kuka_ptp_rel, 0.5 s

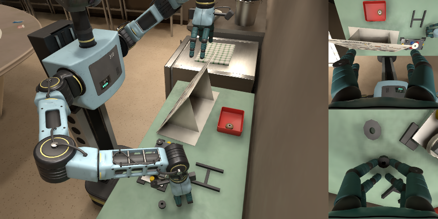R joints 89 52 -103 86 90 -70 -87, 543 -282 19, 9 5 -99, -52 85 0, 21, tips 19 -17 131, 19 19 131, -19 11 129, -19 -12 129. L joints 127 14 -91 56 -63 115 -42, 491 88 402, 0 0 -100, 0 -100 0, 112, tips 19 66 131, 19 -66 131, -19 -66 131, -19 66 131. Torso joints 652. Base. Camera 640 -609 729, -30 68 -67, 93 37 -5

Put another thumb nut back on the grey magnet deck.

R: PTP_REL {A1 4.45, A2 2.26, A3 2.73, A4 3.86, A5 2.37, A6 -6.26, A7 -0.39}
R: GRIP(4.7)
R: SET_thumb({thumb_x 0.0, thumb_y 2.6, thumb_z -1.3})
R: SET_index({index_x 0.0, index_y -4.9, index_z -2.2})
R: SET_middle({middle_x 0.0, middle_y -4.5, middle_z -2.2})
R: SET_ring({ring_x 0.0, ring_y 3.9, ring_z -2.7})
L: PTP_REL {A1 0.02, A2 0.06, A3 0.02, A4 0.12, A5 0.02, A6 -0.01, A7 0.07}
